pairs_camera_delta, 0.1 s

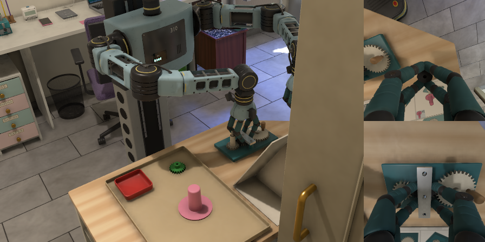R 209 45 1351, 7 82 57, 84 -35 41, 22, tips 19 -19 132, 19 19 132, -19 19 132, -19 -19 132. L 398 -44 1365, 7 82 56, 98 -17 12, 0, tips 19 3 130, 19 -4 129, -19 -7 131, -19 6 131. Base. Camera 862, -7 -82 -56

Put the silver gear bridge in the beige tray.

R: position x=+0 y=+0 z=+0 grip=-17 thumb thumb_x=+0 thumb_y=+10 thumb_z=-3 index index_x=+0 index_y=-11 index_z=-4 middle middle_x=+0 middle_y=-11 middle_z=-4 ring ring_x=+0 ring_y=+9 ring_z=-4 | L: position x=+0 y=+0 z=+0 thumb thumb_x=-1 thumb_y=-3 thumb_z=-1 index index_x=+0 index_y=+5 index_z=-2 middle middle_x=+0 middle_y=+8 middle_z=-3 ring ring_x=+0 ring_y=-8 ring_z=-3 | base forward=+0 left=+0 turn_left=+0.0
